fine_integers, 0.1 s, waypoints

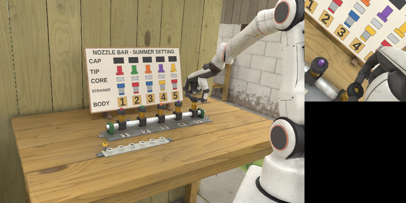R 523 -385 100, 2 -1 -100, 93 -36 2, 15, tips 24 41 154, 25 91 156, 9 64 89, -15 61 79, -31 60 72. Base. Camera 77 825 467, 48 -83 -29, -86 -51 5
52310,-38486,9983,25715,17668,151,1526,2414,4108,15423,2455,9143,15587,885,6385,8925,-1464,6101,7916,-3122,5965,7186,0,0,0

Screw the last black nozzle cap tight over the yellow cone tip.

52253,-38459,10474,25703,17664,169,1,2514,5008,15127,2573,8401,15335,888,6388,8917,-1500,6152,7882,-3024,5889,7259,-46,-51,0
